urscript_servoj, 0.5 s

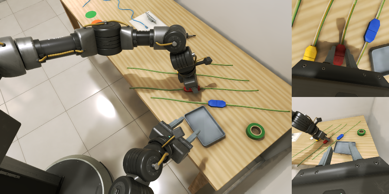R joints 57 -15 -45 64 -36 -38 -135, 650 253 187, 50 73 -47, 83 -56 0, 51. L joints 66 43 -56 46 -68 -25 -91, 675 519 16, 33 6 -94, 18 -98 0, 31. Torso joints 713. Camera 615 -1 782, -16 49 -85, 98 18 -9
servoj([0.9868, -0.2596, -0.7874, 1.1124, -0.6203, -0.6702, -2.3640]) # right
rq_move(137) # right
servoj([1.1477, 0.7491, -0.9807, 0.8087, -1.1834, -0.4444, -1.5877]) # left
rq_move(183) # left
set_torso([0.713])

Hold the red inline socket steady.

servoj([0.9870, -0.2593, -0.7867, 1.1126, -0.6212, -0.6702, -2.3635]) # right
servoj([1.2746, 0.7126, -0.9402, 0.8943, -1.4410, -0.5871, -1.1621]) # left
rq_move(255) # left
